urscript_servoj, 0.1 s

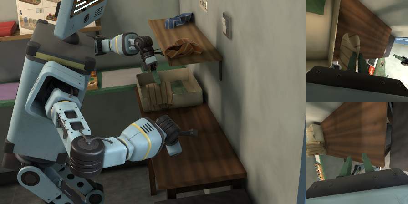R joints 78 77 -67 117 -76 51 23, 441 -279 131, 20 60 -78, 15 -80 -58, 31. L joints 67 65 -42 121 -90 69 49, 456 237 174, 22 -54 -81, 0 -83 55, 8. Torso joints 433. Base. Camera 252 -1578 994, 8 89 -45, 99 -13 -8
servoj([1.3542, 1.3482, -1.1618, 2.0391, -1.3322, 0.8981, 0.4055]) # right
rq_move(182) # right
servoj([1.1678, 1.1426, -0.7409, 2.1063, -1.5781, 1.1969, 0.8477]) # left
rq_move(237) # left
set_torso([0.433])
set_base([0.000, 0.000, 0.0000])

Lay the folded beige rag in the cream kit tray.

servoj([1.3547, 1.3477, -1.1619, 2.0389, -1.3332, 0.8990, 0.4064]) # right
servoj([1.1216, 1.2332, -0.6996, 2.0557, -1.4791, 1.1750, 0.7134]) # left
